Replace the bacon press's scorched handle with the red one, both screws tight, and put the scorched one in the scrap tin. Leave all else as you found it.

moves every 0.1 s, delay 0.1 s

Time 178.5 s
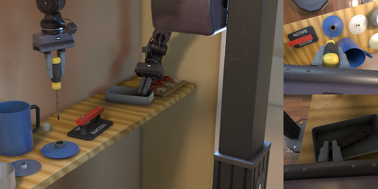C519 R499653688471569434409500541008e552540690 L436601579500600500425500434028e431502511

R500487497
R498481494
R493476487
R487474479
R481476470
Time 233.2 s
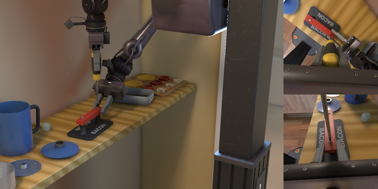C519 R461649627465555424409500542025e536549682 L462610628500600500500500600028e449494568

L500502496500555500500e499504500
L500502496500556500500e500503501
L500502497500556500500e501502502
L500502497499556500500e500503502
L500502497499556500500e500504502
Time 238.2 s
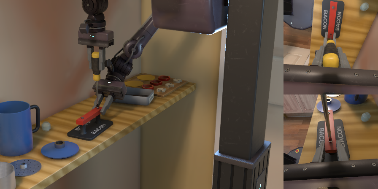C519 R461649627465555424409500542025e536548682 L462610628500600500413500550028e443506565

L501503497500556500500
L501503497500556500500
L501503497500556500500e511484508
L501503497500557500500
L501503497500557500500e506494505
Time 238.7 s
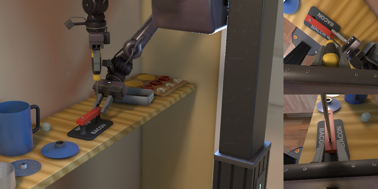C519 R461649627465555424409500542025e536548682 L462610628500600500499500600028e447497568

L501503496500556500500e501502502
L500503496500556500500e499504500
L500503497500556499500e499503500
L500503497500556500500e500504502
L500503497500556500500e500504502
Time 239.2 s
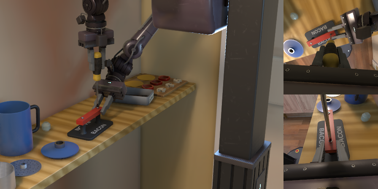C519 R461649627465555424409500542025e536548682 L462610627500600501587500550028e448494568

L500503497500556500500e500504502
L499503498499556500500e501503502
L499503498499557500500e502502503
L499503498500557500500e500504502
L500503497500556500500e499504501
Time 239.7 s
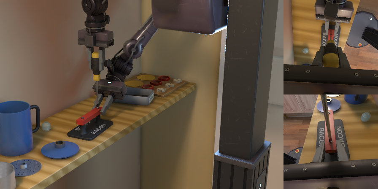C519 R461649627465555424409500542025e536548682 L461610628500600500587500450028e449494569

L500503498500556500500e501503502
L500503498500556500500e502502503
L500503498500552500500
L500499498500533500500
L501495498500508500500
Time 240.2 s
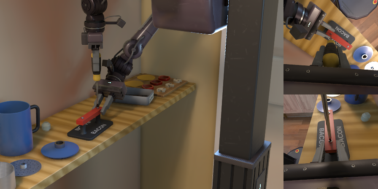C519 R461649627465555424409500542025e536548682 L461610628500600500502500400028e449493569

L501494498500479500500
L500496497500457500500
L500499497499447500500
L500499498500445500500
L501499498500445500500
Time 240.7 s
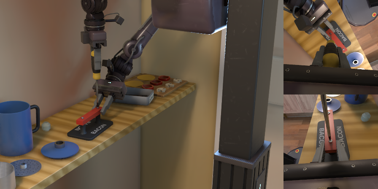C519 R461649627465555424409500542025e536548682 L461609627500600500546500411028e446496567

L502499498500446500500
L501499498500446500500
L501499498500445500500e496514498
L501500498500445500500
L501500499500445501500
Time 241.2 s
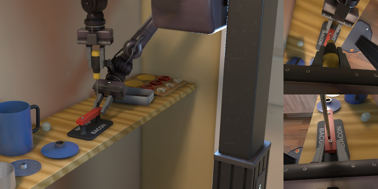C519 R461649627465555424409500542025e536548682 L461609627501600500600499494028e442505564

L501499499500445500500
L501499499500445500500e499511499
L501499499500445500500e500503501
L502499499500445500500e501499502
L501499499500445500500e500500501
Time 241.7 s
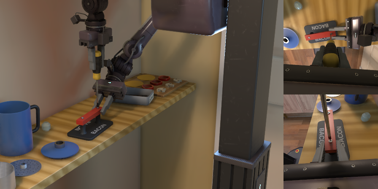C519 R461649627465555424409500542025e536548682 L462609627500600500555500584028e440511562

L501500499500445500500e501500502
L500499500500445500500e501498502
L500500499500445500500e502499502
L500500499500445500500e501503501
L500498499500445500500e499503500
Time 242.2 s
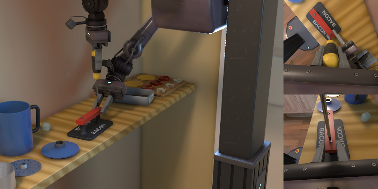C519 R461649627465555424409500542025e536548682 L462609628500600500455500589028e441511563

L499498499500445500500e500500501
L500500498500445500500e500501501
L500500499500445500500e500500501
L499500499500448500500e502502502
L500504499500468500500
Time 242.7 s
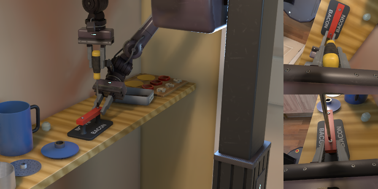C519 R461649627465555424409500542025e536548681 L462609628500600500400500506028e441511563

L501507498500493499500
L501505498500521500500
L501504497500544500500e503490504
L501504498500554500500e505486506
L501504498500556500500e505490506
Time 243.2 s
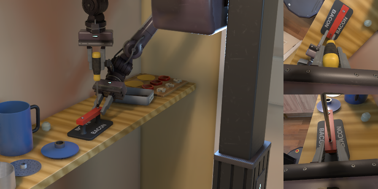C519 R461649627465555424409500542025e536548682 L462610628500600500401500510028e441510564

L502504497500556500500e504491504
L501504497500556500500e507488507
L501504497500556500500e508485507
L501504497500557500500
L501504497500557500500
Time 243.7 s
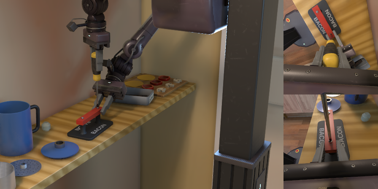C519 R461649627465555424409500542025e536548682 L462610628500600500459500591028e444502566

L501504497500556500500
L501504496500556500500
L501504496500556500500e505495504
L501504497500556500500e501502502
L500504497500556500500e499505501
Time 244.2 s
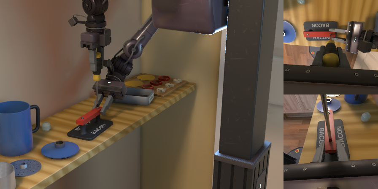C519 R461649627465555424409500542025e536548682 L462610628500600500558500581028e448495568

L500504497500556500500e499505501
L500504497500557500500e500504502
L500504497500556500500e501503503
L499504498499556500500e501504503
L500504498499556500500e500505502
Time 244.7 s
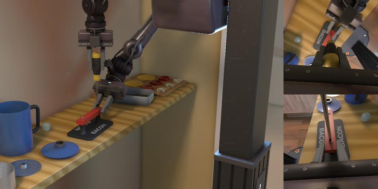C519 R462649627465555424409500542025e536548682 L462610627500600501599500490028e448494568

L500504498500556500500e501503502
L500504497500557500500e501502502
L500504498500556500500e500504502
L500504498500556500500e504500505
L500504498500552500500
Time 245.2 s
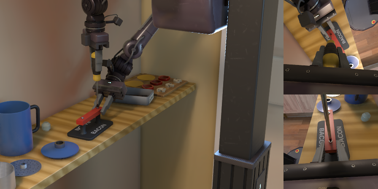C519 R462649627465555424409500542025e536548682 L461610628500600500541500409028e448494569

L500504498500533500500
hold
L501504498500503500500
hold
L500503498
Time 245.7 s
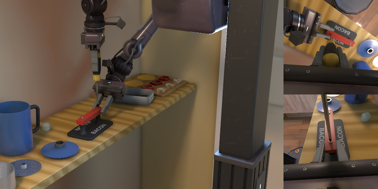C519 R462649627465555424409500542025e536548682 L461610628500600500492500400028e451491570

L501499498
L501495498500497500500
L501494498500477500500
L501496498500456500500
L500499498500447500500
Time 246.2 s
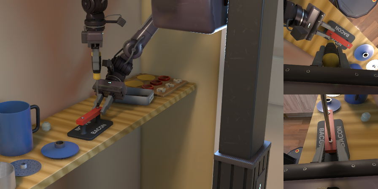C519 R462649627465555424409500542025e536548682 L461609628500600500516500401028e450492569

L500500498500445500500
L501500498500445500500
L501499498500445500500
L501499498500446500500
L501500498500445500500
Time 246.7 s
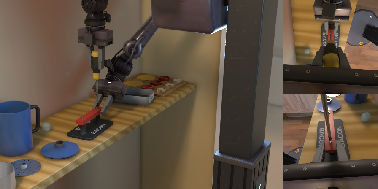C519 R461649627465555424409500542025e536548682 L461609627500600500593500464028e444501565

L501500498500445500500
L502499499500445500500
L502499499500445500500e497513498
L501499499500445500500e500508500
L500499499500445500500e500505500
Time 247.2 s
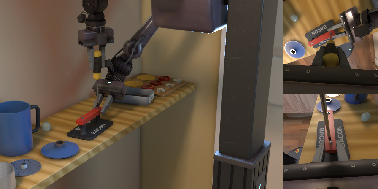C519 R461649627465555424409500542025e536548682 L462609627500600500578500563028e441510563

L501499499500446500500e500500501
L501499499500445500500e500501501
L501501499500445500500e501501502
L500500499500445500500e502502502
L500498499500445500500e502500502
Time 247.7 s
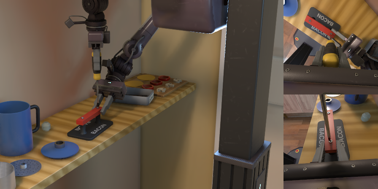C519 R461649627465555424409500542025e536548682 L462609628500600500485500599028e441512563

L501499499500445500500e501498502
L500499499500445500500e502502502
L500500499500445500500e500500501
L500500498500445500500e502500502
L499499499500445500500e500499501
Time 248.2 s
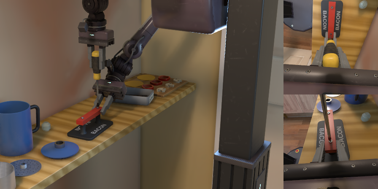C519 R461649627465555424409500542025e536548682 L462609628500600500407500536028e441511563

L500500498500449499500
L499503499500468500500
L500508498500493500500
L501505499500522500500e502495504
L501505498500544500500e504487505
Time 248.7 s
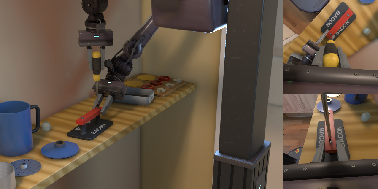C519 R461649627465555424409500542025e536548681 L461610628500600500401500484028e441514563

L502505498500554500500e505487506
L501504498500556500500e504491505
L501504497500557500500
L501504497501556500500
L501504497501556500500
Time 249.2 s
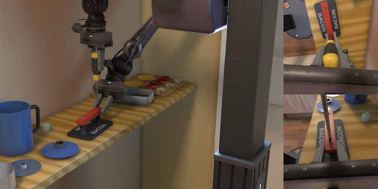C519 R461649627465555424409500542025e536548682 L462610628500600500433500574028e443506565

L501504497500556500500e509485508
L501504497500556500500e511483509
L501504497500557500500e511484508
L501504497500557500500e510489508
L501504497500556500500e506495505
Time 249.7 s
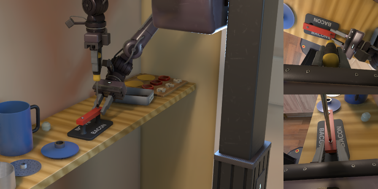C519 R461649627465555424409500542025e536548682 L462610628500600500531500595028e447497568

L500504497500556500500e501502502
L500504497500556500500e499505501
L500504497500556500500e500503501
L500504497500557500500e501502502
L500504497500556500500e500504502
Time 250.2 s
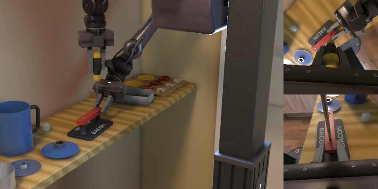C519 R462649627465555424409500542025e536548682 L462610628500600500598500521028e449495569

L500504498500556500500e499504501
L499504498500556499500e500505502
L499504498500556499500e499506501
L500504498500557500500e499506501
L501504498500557500500e500504502
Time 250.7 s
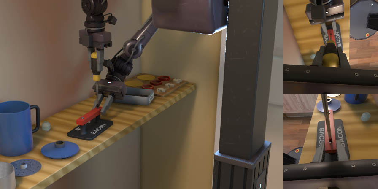C519 R462649627465555424409500542025e536548682 L461610628500600500567500426028e448495569

L500504498500556500500e501503503
L500504498500552500500
L500500498500533500500
L501496498500509500500
L501495498500479500500
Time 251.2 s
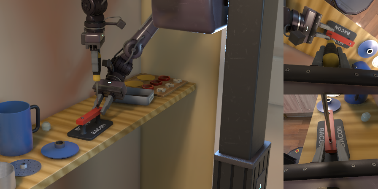C519 R462649627465555424409500542025e536548682 L461610628500600500493500400028e450493570

L500496498500456500500
L500498497500447500500
L501499497500446500500
L501499498500445500500
L501499498500445500500
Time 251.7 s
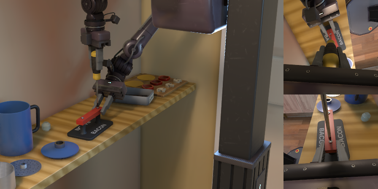C519 R461649627465555424409500542025e536548682 L461609627500600500571500429028e445499566

L501500498500445500500
L501500499500446500500e496512497
L501499499500445501500
L502499499500445501500
L501500498500445500500
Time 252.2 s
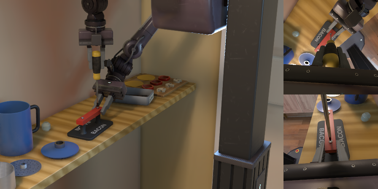C519 R461649627465555424409500542025e536548682 L462609627500600500597500526028e442507564

L500499498500445500500e499508499
L501499499500445500500e500502501
L502499500500446500500e502500503
L501500499500445500500e500502501
L501500499500445500500e499503500
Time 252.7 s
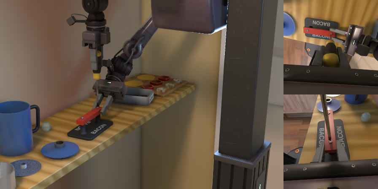C519 R461649627465555424409500542025e536548682 L462609628500600500526500596028e441511563

L500499499500445500500e500499501
L500499499500445500500e503498503
L500499499500445500500e502502502
L500499499500445500500e500501501
L499499499500445500500e501502501
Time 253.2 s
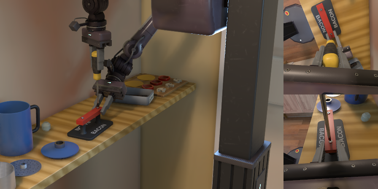C519 R461649627465555424409500542025e536548682 L462609628500600500430500571028e441512563

L500500498500445500500e500500501
L500499498500445500500e500502500
L499499499500449500500e502500502
L500505498500468500500
L500507499
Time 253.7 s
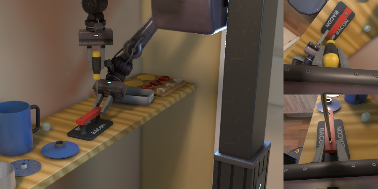C519 R461649627465555424409500542025e536548682 L461610628500600500402500481028e441512563

L501506498500498500500
hold
hold
hold
L500505498500524499500e501494502
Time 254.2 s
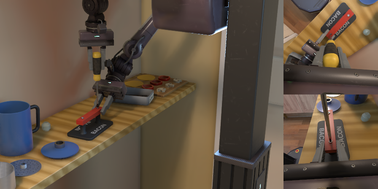C519 R461649627465555424409500542025e536548682 L462610628500600500403499477028e441513563

L500505498500547499500e504487505
L501505498500555500500e506486507
L502504498501556500500e507485507
L501504497501557500500
L501504497501557500500
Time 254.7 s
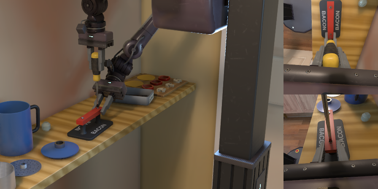C519 R461649627465555424409500542025e536548682 L462611628500600500419500558028e443505565

L501504497500556500500
L501504497500556501500e511484509
L501505497500557501500e513483510
L501505497500557500500e508493507
L500505497500556500500e502501503
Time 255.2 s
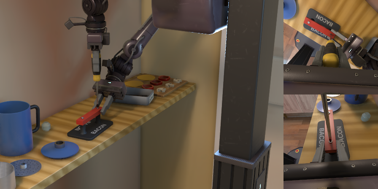C519 R462649627465555424409500542025e536548682 L462611628500600500510500599028e448496569

L500505497500556500500e501502502
L500505497500556500500e500503501
L500505497500556500500e499505501
L500505497500557500500e499505501
L500505497500556500500e500503501
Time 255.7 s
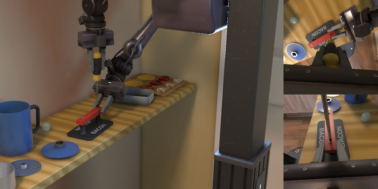C519 R462649627465555424409500542025e536548682 L462611628500600500591500541028e449495569

L499505497500556500500e500503501
L499505497500557500500e499505501
L499505497500557500500e498506500
L500505498500556500500e499506501
L500505498500556500500e501504503
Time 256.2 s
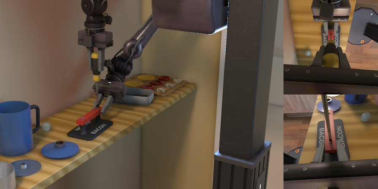C519 R462649627465555424409500542025e536548682 L461611628500600500581500441028e448495569

L500505498500556500500e502503504
L500505498501557500500e500504502
L500504498501553500500e503500503
L500500498500534501500e504497503
L501496498500510501500
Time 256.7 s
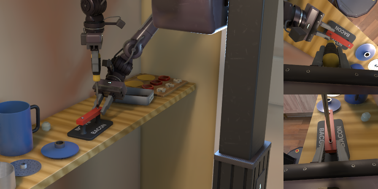C519 R462649627465555424409500542025e536548682 L461611628501600500498500400028e449494569

L500495498500481500500
L500496498500458500500
L501499497500447500500
L501499497500445500500
L501499498500445500500
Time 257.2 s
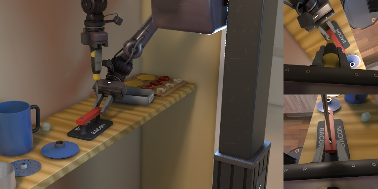C519 R462649627465555424409500542025e536548682 L461610627500600500555500416028e446498567

L501499498500445500500
L501500498500445500500
L501500498500445500500e497511498
L501499499500446500500
L501499499500446500500
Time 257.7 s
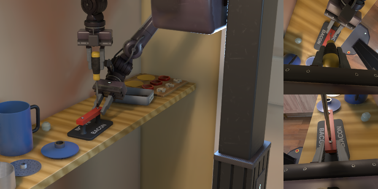C519 R462649627465555424409500542025e536548682 L461610627500600500600500505028e442507563

L501500498500445500500
L501500499500445500500e499506500
Re497500498 L501499499500445500500e502502503
L501499500500445500500e501500502
Re497501499 L501500499500445500500e501502502
